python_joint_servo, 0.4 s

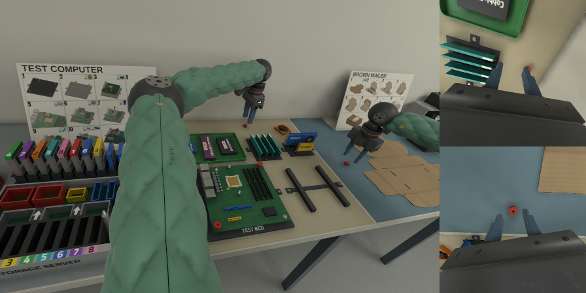R joints 69 74 -72 106 -97 89 -74, 703 -530 851, 0 0 -100, -96 -26 0, 41. L joints 91 5 -95 59 94 -86 -32, 944 -130 894, -1 0 -100, 100 7 -1, 41. Torso joints 586. Base. Camera 208 247 1380, 72 -27 -64, -23 -96 14
right.servo_j([1.203, 1.290, -1.261, 1.850, -1.688, 1.547, -1.291])
right.gripper.move(0.041)
left.servo_j([1.594, 0.091, -1.666, 1.036, 1.642, -1.504, -0.564])
left.gripper.move(0.041)
torso.move(0.586)
base.move(0.000, 0.000, 0.000)

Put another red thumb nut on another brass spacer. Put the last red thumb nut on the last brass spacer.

right.servo_j([1.205, 1.290, -1.261, 1.852, -1.685, 1.552, -1.286])
left.servo_j([1.548, -0.059, -1.670, 0.727, 1.629, -1.481, -0.530])
torso.move(0.585)
